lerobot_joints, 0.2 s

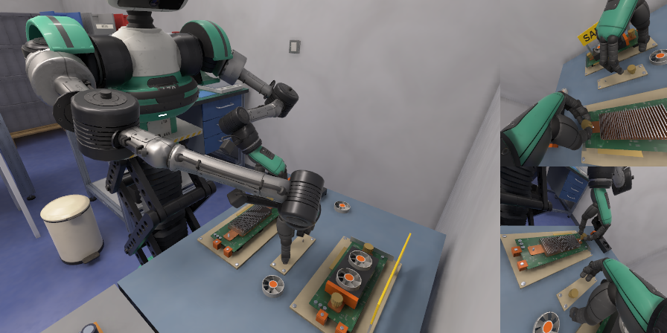R joints 82 11 -94 39 125 -81 -99, 541 -37 61, 0 1 -100, -51 86 1, 60, tips 15 9 124, 24 84 125, 6 85 126, -10 40 65, -22 39 59. L joints 55 37 -78 123 22 -104 99, 403 84 62, -1 0 -100, -91 -41 1, 11, tips 16 -34 124, 24 -59 125, 6 -60 125, -10 -43 56, -22 -41 51. Torso joints 318. Base. Camera 753 -405 471, -57 67 -47, 76 66 1
{"right_j1.pos": 81.5, "right_j2.pos": 10.8, "right_j3.pos": -93.7, "right_j4.pos": 38.5, "right_j5.pos": 125.2, "right_j6.pos": -81.2, "right_j7.pos": -99.4, "right_grip.pos": 63, "right_thumb_x.pos": 15.1, "right_thumb_y.pos": 9.1, "right_thumb_z.pos": 124.5, "right_index_x.pos": 23.6, "right_index_y.pos": 84.2, "right_index_z.pos": 125.5, "right_middle_x.pos": 6.3, "right_middle_y.pos": 84.7, "right_middle_z.pos": 125.5, "right_ring_x.pos": -9.5, "right_ring_y.pos": 40.1, "right_ring_z.pos": 65.4, "right_little_x.pos": -21.5, "right_little_y.pos": 39.1, "right_little_z.pos": 59.2, "left_j1.pos": 54.7, "left_j2.pos": 37.1, "left_j3.pos": -77.5, "left_j4.pos": 123.2, "left_j5.pos": 21.8, "left_j6.pos": -104.2, "left_j7.pos": 98.7, "left_grip.pos": 11, "left_thumb_x.pos": 15.8, "left_thumb_y.pos": -34.0, "left_thumb_z.pos": 123.5, "left_index_x.pos": 23.5, "left_index_y.pos": -59.3, "left_index_z.pos": 125.0, "left_middle_x.pos": 6.1, "left_middle_y.pos": -60.1, "left_middle_z.pos": 124.5, "left_ring_x.pos": -10.1, "left_ring_y.pos": -43.4, "left_ring_z.pos": 55.9, "left_little_x.pos": -21.7, "left_little_y.pos": -41.4, "left_little_z.pos": 50.6, "t1.pos": 317.5, "forward.pos": 0.0, "left.pos": 0.0, "turn_left.pos": 0.0}

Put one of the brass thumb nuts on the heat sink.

{"right_j1.pos": 81.0, "right_j2.pos": 10.5, "right_j3.pos": -93.6, "right_j4.pos": 38.1, "right_j5.pos": 124.9, "right_j6.pos": -80.8, "right_j7.pos": -100.0, "right_grip.pos": 63, "right_thumb_x.pos": 15.1, "right_thumb_y.pos": 9.3, "right_thumb_z.pos": 124.5, "right_index_x.pos": 23.6, "right_index_y.pos": 84.7, "right_index_z.pos": 125.4, "right_middle_x.pos": 6.3, "right_middle_y.pos": 84.9, "right_middle_z.pos": 125.5, "right_ring_x.pos": -9.5, "right_ring_y.pos": 40.1, "right_ring_z.pos": 65.2, "right_little_x.pos": -21.4, "right_little_y.pos": 39.1, "right_little_z.pos": 59.3, "left_j1.pos": 54.7, "left_j2.pos": 37.1, "left_j3.pos": -77.5, "left_j4.pos": 123.3, "left_j5.pos": 21.9, "left_j6.pos": -104.2, "left_j7.pos": 98.7, "left_grip.pos": 0, "left_thumb_x.pos": 16.8, "left_thumb_y.pos": -50.8, "left_thumb_z.pos": 117.6, "left_index_x.pos": 21.5, "left_index_y.pos": -49.2, "left_index_z.pos": 121.6, "left_middle_x.pos": 5.8, "left_middle_y.pos": -51.4, "left_middle_z.pos": 120.4, "left_ring_x.pos": -10.4, "left_ring_y.pos": -43.0, "left_ring_z.pos": 55.6, "left_little_x.pos": -21.3, "left_little_y.pos": -41.2, "left_little_z.pos": 50.8, "t1.pos": 317.5, "forward.pos": 0.0, "left.pos": 0.1, "turn_left.pos": 0.0}
